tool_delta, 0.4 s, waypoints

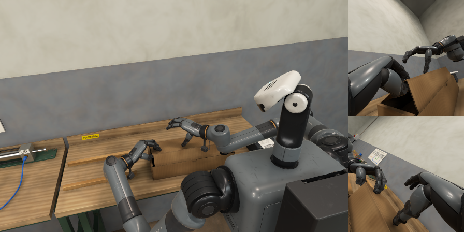R -19 640 929, -59 71 39, -59 -71 39, 89, tips 17 -6 124, 28 100 125, 6 100 125, -17 100 121. L -110 692 886, 77 48 42, -21 82 -53, 3, tips 16 -34 123, 24 -53 123, 6 -54 121, -13 -54 119. Base. Camera 1688, -3 50 87, 100 5 0

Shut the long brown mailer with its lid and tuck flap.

R500500500500500500501t499499500i500500500m500500500r500500500 L500500500500500500497t506472488i500509496m500513493r500502499 B500500500
